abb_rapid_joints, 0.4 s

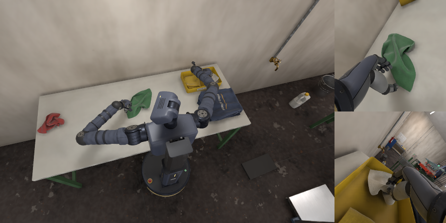R joints 79 43 -99 51 36 -89 108, 626 -581 874, -3 -38 -93, 0 -93 38, 2, tips 11 40 122, 21 56 124, 5 58 125, -13 53 121, -27 55 109. L joints 49 74 -63 127 62 -52 20, 441 237 875, -2 1 -100, -82 58 2, 49, tips 14 -15 124, 21 -79 125, 4 -79 125, -13 -79 122, -28 -81 109. Torso joints 661. Base. Camera -368 184 2170, 47 -18 -87, -28 -96 5
T_ROB_R: MoveAbsJ [79.0,42.5,-98.9,50.8,36.4,-89.1,108.1], vmax, fine, tool0;
T_ROB_R: g_MoveTo 2.1;
T_ROB_R: Set_thumb [11.1,39.8,122.3];
T_ROB_R: Set_index [21.4,55.6,124.3];
T_ROB_R: Set_middle [4.7,58.3,124.6];
T_ROB_R: Set_ring [-12.6,53.3,121.4];
T_ROB_R: Set_little [-27.2,54.7,109.4];
T_ROB_L: MoveAbsJ [49.0,73.8,-62.8,127.1,62.2,-52.1,20.4], vmax, fine, tool0;
T_ROB_L: g_MoveTo 49.1;
T_ROB_L: Set_thumb [14.5,-14.8,124.3];
T_ROB_L: Set_index [21.2,-78.9,125.3];
T_ROB_L: Set_middle [3.9,-78.8,125.5];
T_ROB_L: Set_ring [-12.9,-79.0,121.8];
T_ROB_L: Set_little [-27.9,-81.4,109.0];
Set_torso [660.6];
Set_base [0.0,0.0,0.0];

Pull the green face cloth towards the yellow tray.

T_ROB_R: MoveAbsJ [76.7,42.0,-97.9,52.3,36.5,-88.9,111.0], vmax, fine, tool0;
T_ROB_R: g_MoveTo 0.2;
T_ROB_R: Set_thumb [16.5,51.7,118.0];
T_ROB_R: Set_index [20.8,49.7,122.1];
T_ROB_R: Set_middle [4.2,54.8,123.0];
T_ROB_R: Set_ring [-12.6,53.0,121.3];
T_ROB_R: Set_little [-27.1,54.7,109.4];
T_ROB_L: MoveAbsJ [49.0,73.8,-62.8,127.1,62.2,-52.1,20.5], vmax, fine, tool0;
T_ROB_L: g_MoveTo 49.2;
T_ROB_L: Set_thumb [14.6,-14.6,124.3];
T_ROB_L: Set_index [21.2,-78.4,125.3];
T_ROB_L: Set_middle [3.9,-79.1,125.4];
T_ROB_L: Set_ring [-12.9,-79.2,121.9];
T_ROB_L: Set_little [-27.9,-81.6,108.9];
Set_base [0.1,0.0,0.0];
